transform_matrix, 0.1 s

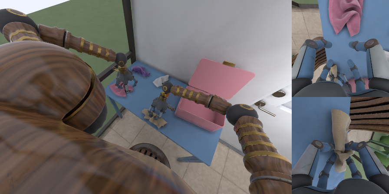R 407 174 845, -50 0 -86, -62 70 36, 35, tips 0 -28 178, 26 1 178, 1 26 178, -27 -1 178. L 450 490 969, 0 0 -100, 70 71 0, 80, tips 0 50 179, 49 0 179, 0 -50 178, -50 0 179. Base. Head 35 58. Camera 93 44 1685, 43 30 -85, 57 -82 0
right matrix: -0.607 -0.615 -0.503 0.407 -0.711 0.704 -0.003 0.174 0.356 0.356 -0.864 0.845; gripper: 0.035; thumb: 0.000 -0.028 0.178; index: 0.026 0.001 0.178; middle: 0.001 0.026 0.178; ring: -0.027 -0.001 0.178
left matrix: -0.710 0.704 0.000 0.450 0.704 0.710 0.001 0.490 0.001 0.001 -1.000 0.969; gripper: 0.080; thumb: 0.000 0.050 0.179; index: 0.049 0.000 0.179; middle: 0.000 -0.050 0.178; ring: -0.050 0.000 0.179
base: 0.000 0.000 0.000
head: 0.612 1.012

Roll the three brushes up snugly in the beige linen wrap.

right matrix: -0.570 -0.565 -0.597 0.406 -0.708 0.707 0.007 0.187 0.418 0.426 -0.802 0.843; gripper: 0.032; thumb: 0.000 -0.027 0.178; index: 0.023 0.000 0.177; middle: 0.000 0.024 0.177; ring: -0.025 0.000 0.177
left matrix: -0.710 0.704 0.000 0.450 0.704 0.710 0.000 0.490 0.001 0.000 -1.000 0.969; index: 0.049 0.000 0.178; middle: 0.000 -0.049 0.178; ring: -0.050 0.000 0.178
head: 0.611 1.012
